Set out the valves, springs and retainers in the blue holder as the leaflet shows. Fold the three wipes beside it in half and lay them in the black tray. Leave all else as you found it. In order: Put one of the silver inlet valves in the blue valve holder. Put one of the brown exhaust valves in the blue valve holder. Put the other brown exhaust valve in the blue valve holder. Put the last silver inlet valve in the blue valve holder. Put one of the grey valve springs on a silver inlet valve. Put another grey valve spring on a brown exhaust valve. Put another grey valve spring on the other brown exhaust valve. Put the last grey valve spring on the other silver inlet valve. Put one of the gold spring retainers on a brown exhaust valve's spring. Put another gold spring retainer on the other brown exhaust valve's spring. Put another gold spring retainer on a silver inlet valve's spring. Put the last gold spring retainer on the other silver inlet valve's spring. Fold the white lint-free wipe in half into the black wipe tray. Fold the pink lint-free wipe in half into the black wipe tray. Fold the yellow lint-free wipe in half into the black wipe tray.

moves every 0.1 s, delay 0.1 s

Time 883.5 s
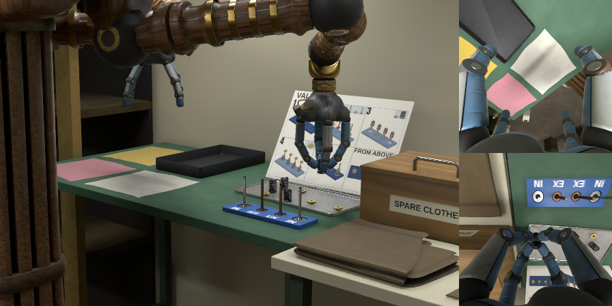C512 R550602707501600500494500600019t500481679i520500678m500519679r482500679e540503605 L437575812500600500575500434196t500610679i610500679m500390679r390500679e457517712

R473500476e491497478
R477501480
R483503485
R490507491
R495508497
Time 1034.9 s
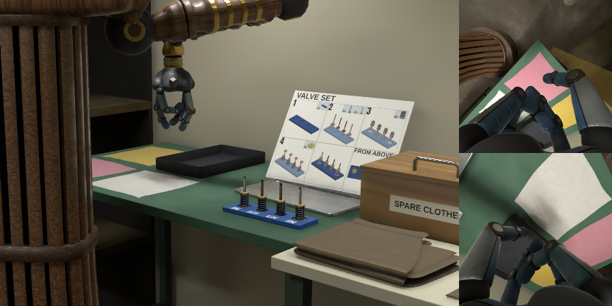C512 R452596821500600500426500567049t500466679i474500613m500535679r508500663e534501762 L342584846500600500426500567049t500534678i475500613m500465679r515500653e241524822

Lt500496497r504500494
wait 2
Lt500499499
Rr506500494
Rr507500493
Rr507500493
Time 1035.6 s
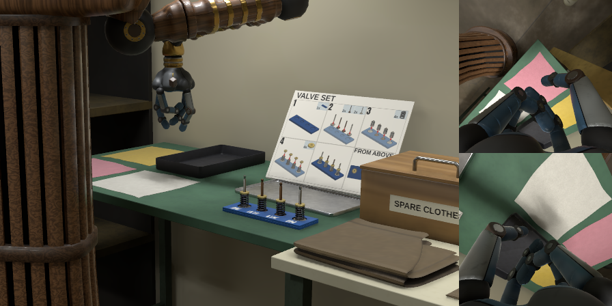C512 R452596821500600500426500567050t500465679i474500613m500535679r510500661e534501762 L342584846500600500426500567044t500529675i475500613m500465679r516500650e241524822

Rr505500493
Rr505500494
Rr504500494
Rt500501499r504500494
Rt500504497r504500494
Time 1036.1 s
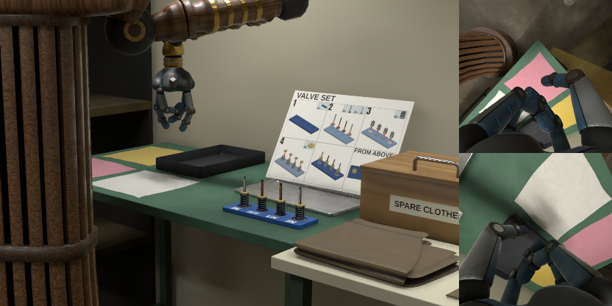C512 R452596821500600500426500567049t500466678i475500613m500535679r515500652e534501762 L342584846500600500426500567044t500529675i475500613m500465679r516500650e241524822

Rt500504497r504500494
Rt500504497
hold
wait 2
R499502499 L503501496
R498504499 L507503492
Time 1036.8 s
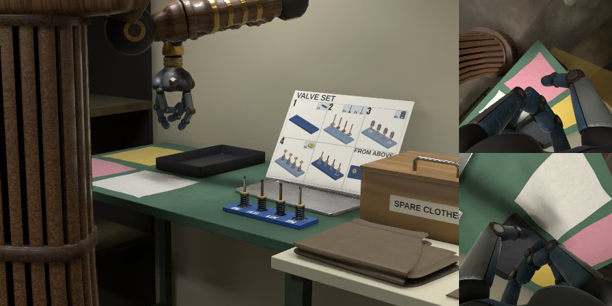C512 R452596821500600500426500567044t500471675i475500613m500535679r516500650e534501762 L342584846500600500426500567044t500529675i475500613m500465679r516500650e241524822

R498505499 L513505487
R497506499t500499500 L520508481
R497508499 L527511475
R497510499 L531512472e526507518
R496511499 L533513470e529507519
